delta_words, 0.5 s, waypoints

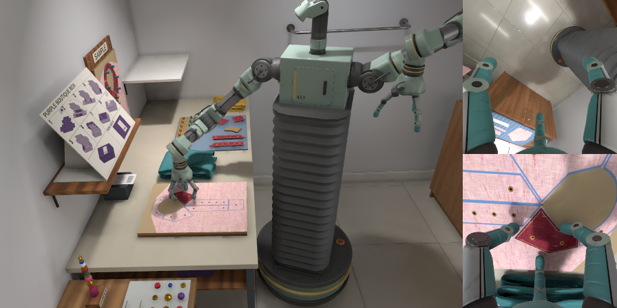R -260 1028 1265, 0 100 0, -88 0 48, 76, tips 0 -46 147, 40 23 147, -40 23 147. L 537 592 1087, 0 100 0, -94 0 34, 142, tips 0 82 147, 71 -41 147, -71 -41 147. Base. Camera 1073, -3 55 84, 100 5 0

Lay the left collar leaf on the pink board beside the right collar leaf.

R right 9 up 67 away 62 ccw 11 open 5t500498500i502502500m498501500 L right 0 tipaway 0 B500500500
